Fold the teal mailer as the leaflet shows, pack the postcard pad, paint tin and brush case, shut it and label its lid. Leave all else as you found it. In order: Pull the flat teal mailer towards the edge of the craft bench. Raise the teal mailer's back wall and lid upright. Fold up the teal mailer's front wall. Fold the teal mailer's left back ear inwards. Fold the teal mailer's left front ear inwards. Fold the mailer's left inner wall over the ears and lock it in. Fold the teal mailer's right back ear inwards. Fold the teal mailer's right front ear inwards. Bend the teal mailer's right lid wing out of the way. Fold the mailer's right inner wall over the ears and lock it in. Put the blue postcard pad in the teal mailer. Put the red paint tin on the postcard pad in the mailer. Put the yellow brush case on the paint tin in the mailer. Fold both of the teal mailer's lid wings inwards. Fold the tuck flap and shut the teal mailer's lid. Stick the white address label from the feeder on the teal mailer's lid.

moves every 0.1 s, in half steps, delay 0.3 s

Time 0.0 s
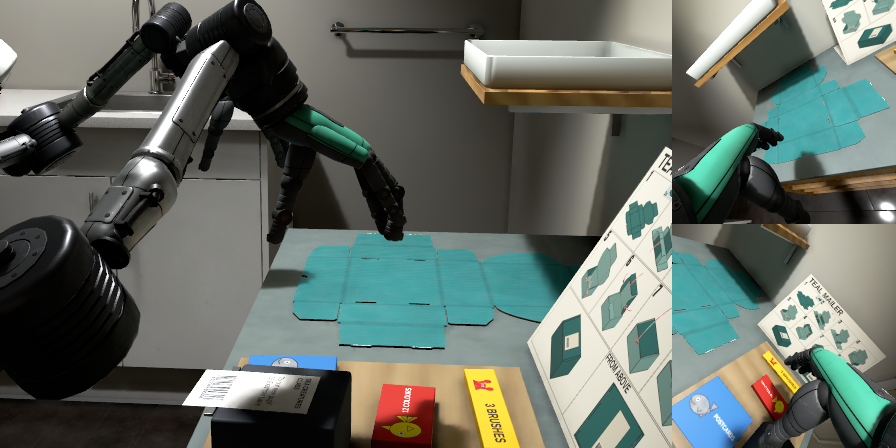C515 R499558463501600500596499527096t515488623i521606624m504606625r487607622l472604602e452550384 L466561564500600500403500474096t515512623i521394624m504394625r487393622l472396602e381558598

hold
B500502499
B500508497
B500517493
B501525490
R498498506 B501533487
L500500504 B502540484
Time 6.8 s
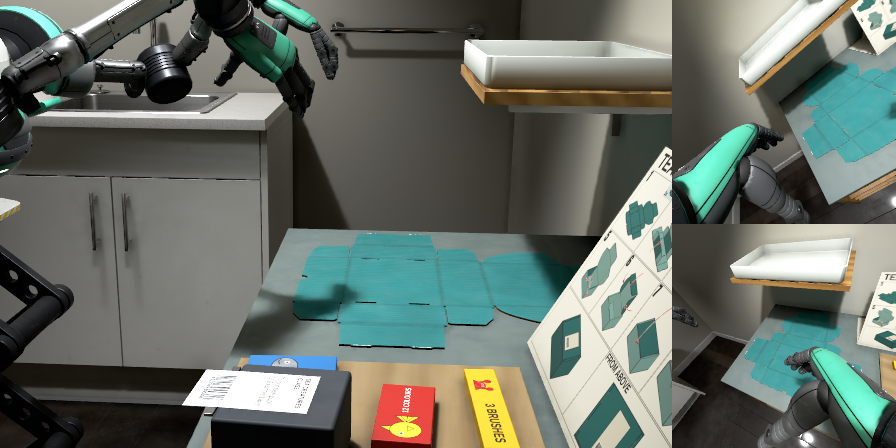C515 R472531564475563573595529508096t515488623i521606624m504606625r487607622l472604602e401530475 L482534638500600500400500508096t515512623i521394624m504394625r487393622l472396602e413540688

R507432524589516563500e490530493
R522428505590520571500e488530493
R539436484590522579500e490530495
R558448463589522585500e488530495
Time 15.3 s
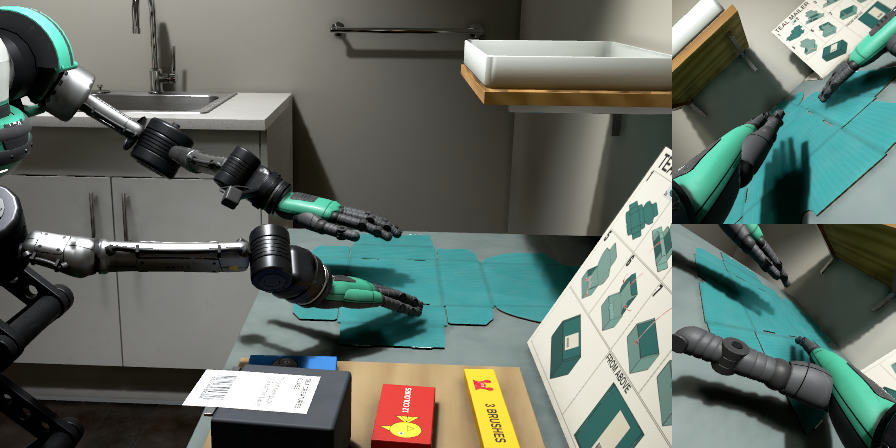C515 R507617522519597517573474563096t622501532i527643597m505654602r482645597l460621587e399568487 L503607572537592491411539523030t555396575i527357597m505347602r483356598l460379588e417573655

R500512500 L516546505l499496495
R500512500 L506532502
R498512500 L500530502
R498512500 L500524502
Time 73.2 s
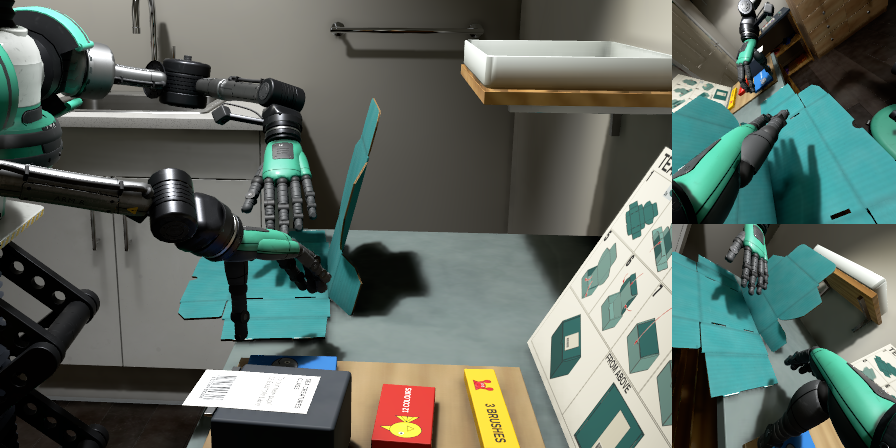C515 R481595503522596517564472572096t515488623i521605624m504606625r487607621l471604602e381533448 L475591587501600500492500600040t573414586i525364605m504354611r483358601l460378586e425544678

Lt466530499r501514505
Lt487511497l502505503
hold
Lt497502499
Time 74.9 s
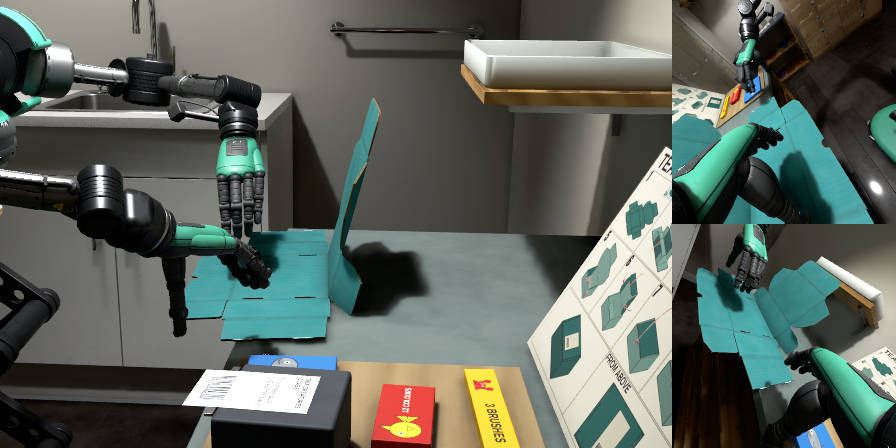C515 R462594503523596517564472572096t515488623i521605624m504606625r487607621l471604602e364533448 L457590586502600500492500600096t515512623i521394624m504394625r487393621l472399604e409544678

hold
hold
hold
hold
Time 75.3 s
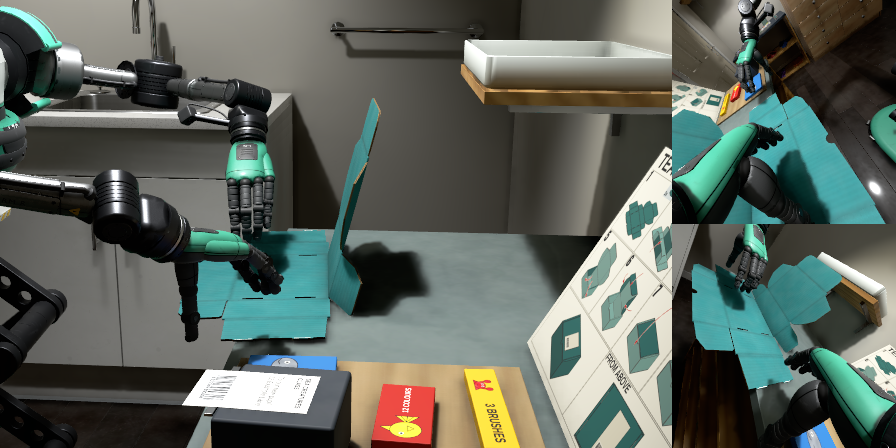C515 R465595503522596517564472572096t515488623i521605624m504606625r487607621l471604602e365533448 L459591587501600500492500600096t515512623i521394624m504394625r487393621l472399604e410544678

hold
hold
hold
hold
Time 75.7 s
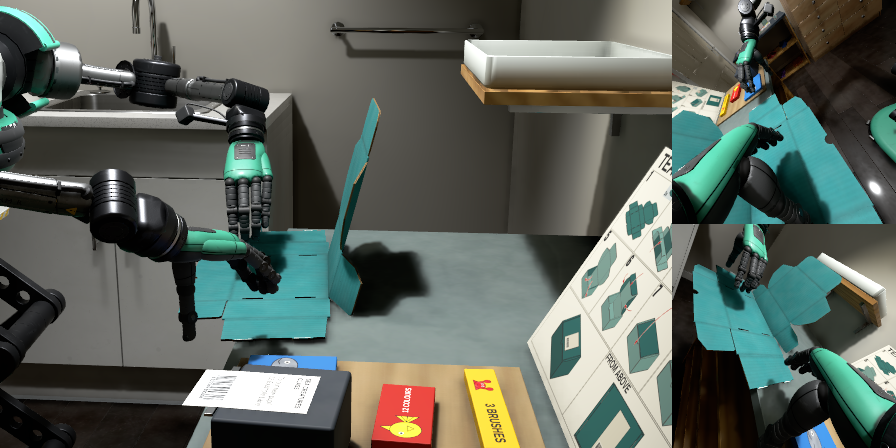C515 R465595503522596517564473572096t515488623i521605624m504606625r487607621l471604602e365533448 L460591587500600500492500600096t515512623i521394624m504394625r487393621l472399604e410544678

hold
hold
hold
hold
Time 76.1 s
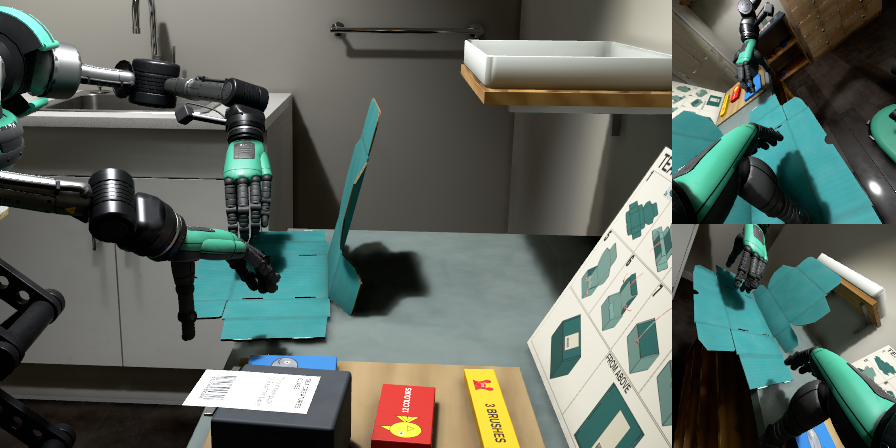C515 R465595503522596517564472572096t515488623i521605624m504606625r487607621l471604602e365533448 L460591587501600500492500600096t515512623i521394624m504394625r487393621l472399604e410544678

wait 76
R500500502
Re498512500 Le500500500
hold
Re496526502
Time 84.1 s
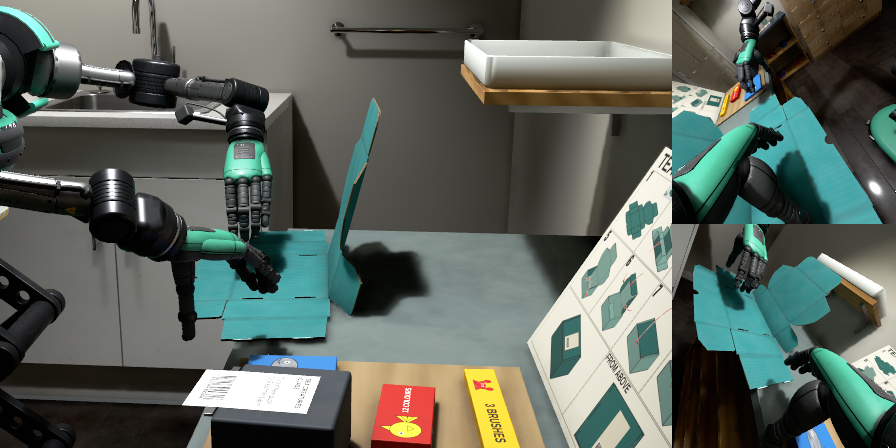C515 R465595503522596517564472572096t515488623i521605624m504606625r487607621l471604602e365533448 L460591587501600500492500600096t515512623i521394624m504394625r487393621l472397603e410544678

R500498500e492530502
R493500512504496498500t500504501i500494501m500496500r500496500l501497501e488542503 L508500500t500490501i500508501m500504500r500504500l500503502
R473500545514486493500t500505501m500495500r500495500l501497502e471568508 L532504500500502500500t500485501i500514501m500510500r500510500l500508504
R454504571525480487500t500504501m500495500r500495500e457590518 L556508499t499488501i500515501m500512500r500512500l500510505
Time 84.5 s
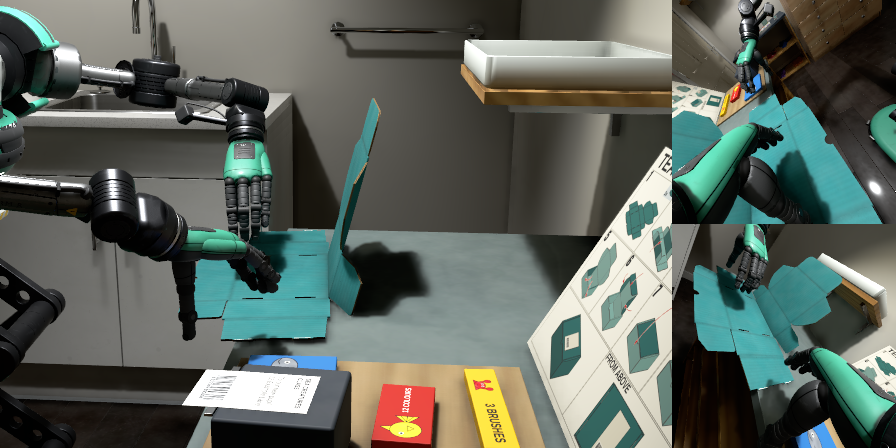C515 R465595503522596517564473572096t515488623i521605624m504606625r487607621l471604602e364536448 L460591587501600500492500600096t515512623i521394624m504394625r487393621l472397603e410544678

R443506581529478484500t500505501i500498500m500499500r500497500l500498501e448596527 L566514500502502500500t499492500i500506500m500512500r500512500l500504502
R437508585531476484500t500512502i500494501m500498500r500498500e448594535 L566524500502502500500i500504500m500505500r500505500l500504501
R433510584533476484500t500501500i501500500e447592543 L558532499i501500500m500500501r500505500
R431516580533476484500i500502500l500499501e447588553 L550538501500502500500i500501500m500502500
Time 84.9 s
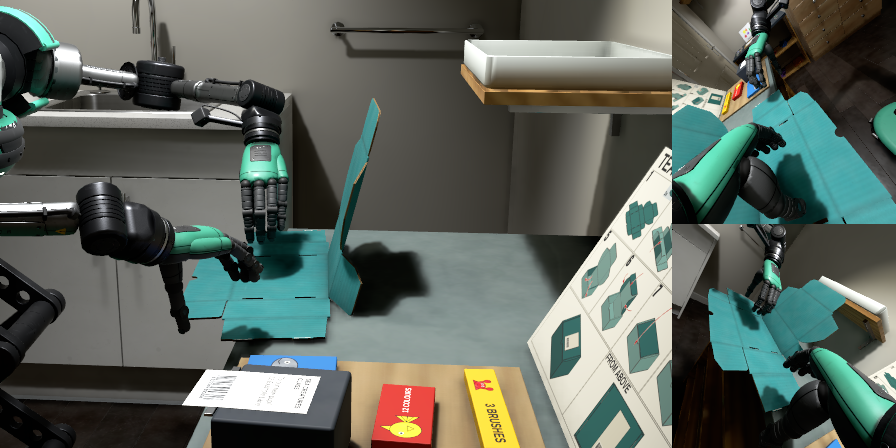C515 R457596516527590534552457573092t515493624i521599625m505601625r487601621l472601604e356555452 L470593587500600500493500600076t515498624i521409625m504406625r487405622l472406608e414545672

R428528572531478486500l500500501e444582561 L534540502i500501500m500503500r500502500l501502501
R428538568531480486500e446572567 L520538501
R430550564529484488500e450562567 L506536500
R434556560525486489500e456550566 L502528500l500499500
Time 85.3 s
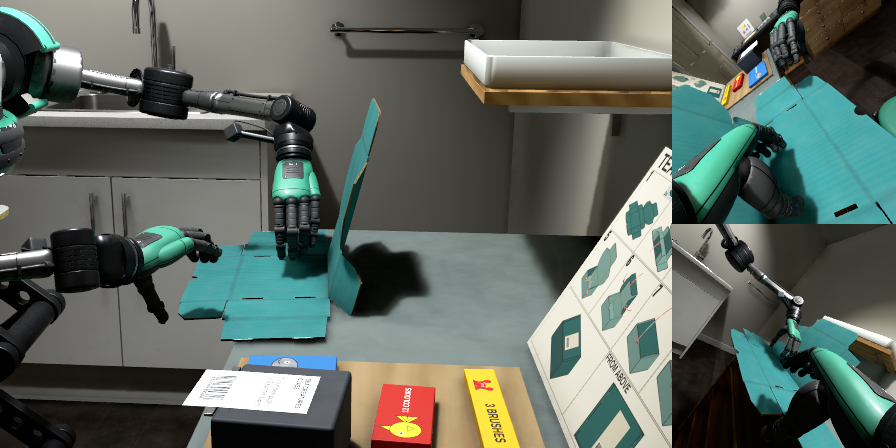C515 R442599534529576558533435568089t515495625i521599625m505600625r487600621l472600605e344573462 L480601586499600501495499600071t515496624i521410625m504409625r487410621l472409608e419548664

R441560553520490493500e464540560 L500526500
R451562547516492495500e473532553 L498528502
R468568538510494497500e487528545 L498528504
R488570529506498498500e504526538 Lt500500501m500498501
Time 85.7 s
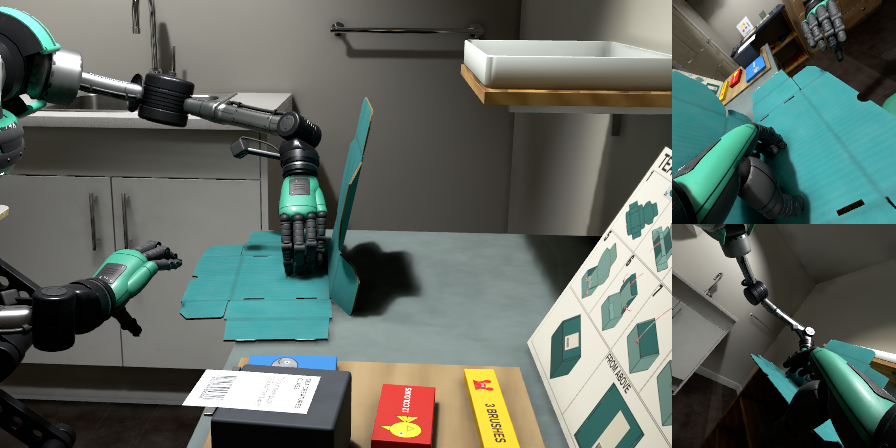C515 R428609548528561574521421557090t515494624i521600625m505600625r487600621l473597606e334585477 L482606586500600500495500600069t515496624i521411625m504412625r487410621l473409609e419550662

R505568522e516526531 Lt501500501
R517560519 Li500499501
R533534522 Lm500497501
R546508529498504500500
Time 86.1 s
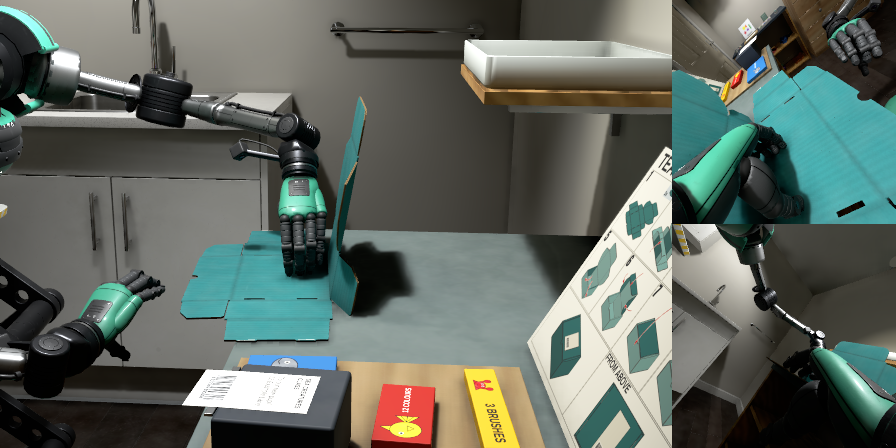C515 R423622555528555579518417552090t515494624i521600625m505600625r487600621l473597606e333589484 L482606586501600499495501600069t515496624i521412625m504412625r487410621l473409609e418551662

R554498529 L498528504i500498500m500496501
R549496527500504502500
R531496514
hold
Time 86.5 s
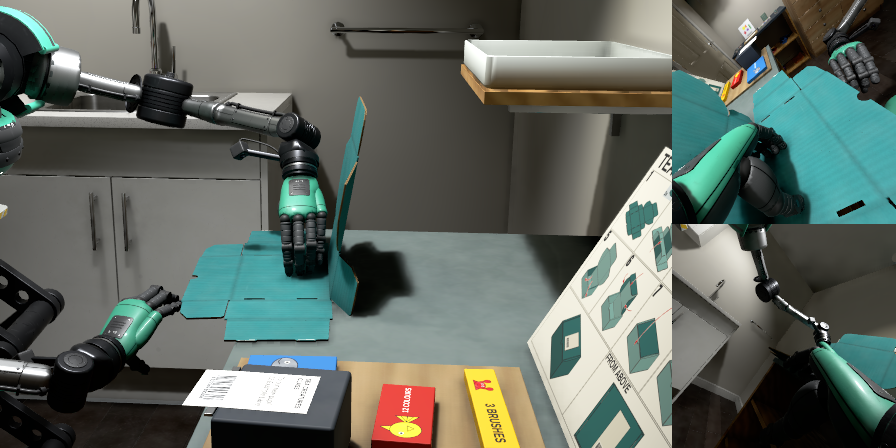C515 R432628561529556578519417553090t515494624i521600625m505600625r487600621l473597606e341595490 L482606586501600499495501600069t515495625i521411626m504412625r487410621l473409609e419551662

R508498498500502500500
Lt501501500i501498500m501496501
Rr498501500 Lm501495501
R504494498t500504500i500497500m499497500r498497500l500497502 Li501497500
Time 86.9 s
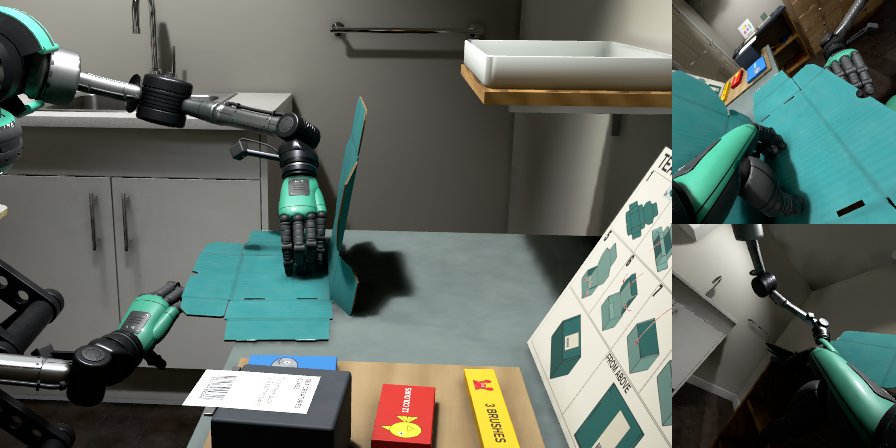C515 R435627563530555578519417552090t515494624i521600625m505600625r489599622l473597606e343597492 L482606586501600499495501600069t515495625i521411626m504412625r487410621l473409609e419551662

R498474500496502504500t500509500i500491500m499491500r498491500l500492503 Lm500495501
R492456500492502506500t500512500i500488500m500488500r499489500l500489503e484478461
R494444502490502505500t500511500i500489500m500488500r499489500l500491502
R502442502490502505500t500511500i500489500m500488500r499489500l500490500 Lt501502500i500497500
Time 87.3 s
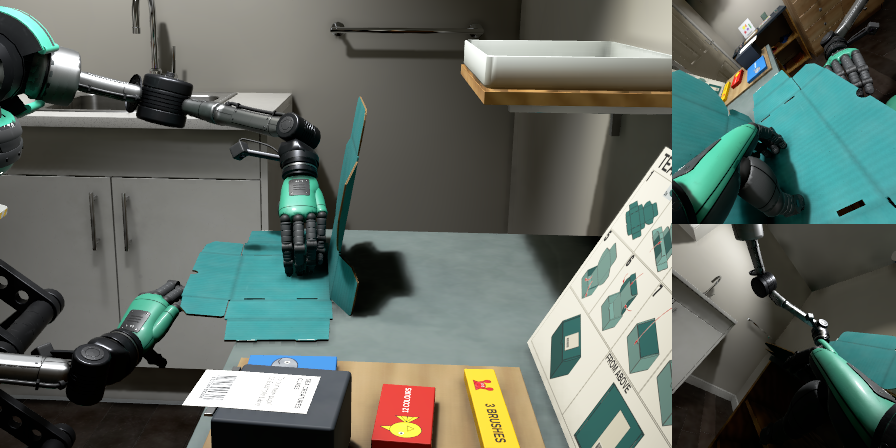C515 R435625563530556577520417553082t515498625i521595626m504596625r488595622l473594607e342596491 L482606586501600499494501600069t515495625i521411626m505412625r487410621l473409609e419551662

R514442505490502505500t500511500i500489500m500488500r500488500l500489500 Li500497499m500494501
R526446505488504505500t500510500i500489500m500488500r500488500l499490499
R532448504481504509500t500510500i500489500m500489500r500493500l498497500
R536450504473504512500t500509500i500494500m500495500r500494500l498498500 Li499500500m499494502
